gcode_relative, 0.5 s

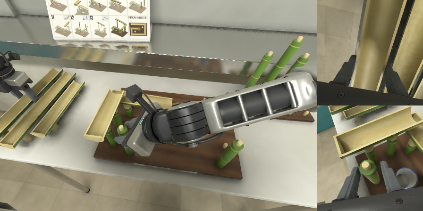R 302 127 148, 19 69 -69, 96 -26 0, 40. L 442 569 58, 0 0 -100, -2 -100 0, 51. Base. Head 8 52. Camera 115 11 515, 62 8 -78, 14 -99 0

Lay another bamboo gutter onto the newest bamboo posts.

T1 G91 G1 X9.5 Y-62.8 Z43.1 A0.1 B0.0 C-4.2 S40.1
T2 G91 G1 X-18.2 Y-5.2 Z79.7 A0.1 B-0.1 C5.2 S40.7
